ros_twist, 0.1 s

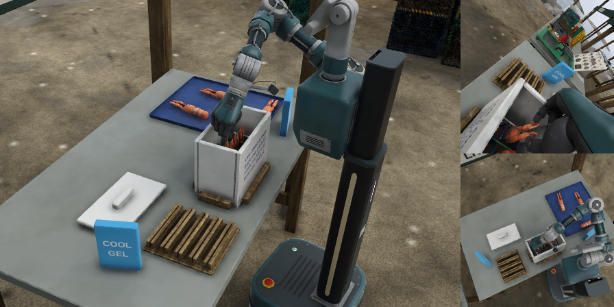R 269 238 210, 14 2 -99, -18 98 -1, 13, tips 15 27 124, 15 66 126, 7 44 65, -10 42 58, -22 41 53. Base. Camera -419 1312 1063, 43 -69 -58, -83 -55 4

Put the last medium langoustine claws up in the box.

twist: {linear: {x: 0.000, y: 0.004, z: -0.079}, angular: {x: 0.00, y: 0.00, z: 0.00}}
gripper: {position: 0.000}
thumb: {thumb_x: 0.000, thumb_y: 0.000, thumb_z: 0.000}
index: {index_x: 0.000, index_y: 0.000, index_z: 0.000}
middle: {middle_x: 0.000, middle_y: 0.000, middle_z: 0.000}
ring: {ring_x: 0.000, ring_y: 0.000, ring_z: 0.000}
little: {little_x: 0.000, little_y: 0.000, little_z: 0.000}
cmd_vel: {linear: {x: 0.000, y: 0.000}, angular: {z: 0.00}}
